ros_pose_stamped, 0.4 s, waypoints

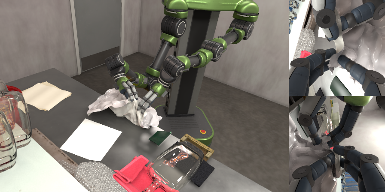R 579 -493 879, 93 36 -5, 7 -3 100, 0, tips 0 -4 145, 12 2 146, -12 2 147. L 617 -457 847, 49 -65 -57, -62 20 -76, 4, tips 0 10 146, 12 -10 147, -12 -12 147. Camera 1350 -570 1403, -83 13 -55, 11 99 7
right_pose: {position: {x: 0.5791, y: -0.4932, z: 0.8795}, orientation: {x: 0.424, y: 0.588, z: 0.578, w: 0.375}}
right_gripper: {position: 0.0000}
right_thumb: {thumb_x: 0.0000, thumb_y: -0.0042, thumb_z: 0.1449}
right_index: {index_x: 0.0115, index_y: 0.0024, index_z: 0.1457}
right_middle: {middle_x: -0.0115, middle_y: 0.0019, middle_z: 0.1471}
left_pose: {position: {x: 0.6168, y: -0.4569, z: 0.8467}, orientation: {x: -0.437, y: 0.771, z: -0.458, w: 0.060}}
left_gripper: {position: 0.0036}
left_thumb: {thumb_x: 0.0000, thumb_y: 0.0101, thumb_z: 0.1459}
left_index: {index_x: 0.0115, index_y: -0.0097, index_z: 0.1473}
left_middle: {middle_x: -0.0115, middle_y: -0.0115, middle_z: 0.1467}

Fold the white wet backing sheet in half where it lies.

right_pose: {position: {x: 0.5792, y: -0.4932, z: 0.8794}, orientation: {x: 0.424, y: 0.588, z: 0.578, w: 0.375}}
right_thumb: {thumb_x: 0.0000, thumb_y: 0.0172, thumb_z: 0.1328}
right_index: {index_x: 0.0115, index_y: -0.0118, index_z: 0.1382}
right_middle: {middle_x: -0.0115, middle_y: -0.0163, middle_z: 0.1372}
left_pose: {position: {x: 0.6167, y: -0.4569, z: 0.8465}, orientation: {x: -0.437, y: 0.772, z: -0.458, w: 0.060}}
left_gripper: {position: 0.0000}
left_thumb: {thumb_x: 0.0000, thumb_y: 0.0015, thumb_z: 0.1453}
left_index: {index_x: 0.0115, index_y: -0.0012, index_z: 0.1465}
left_middle: {middle_x: -0.0115, middle_y: -0.0035, middle_z: 0.1469}
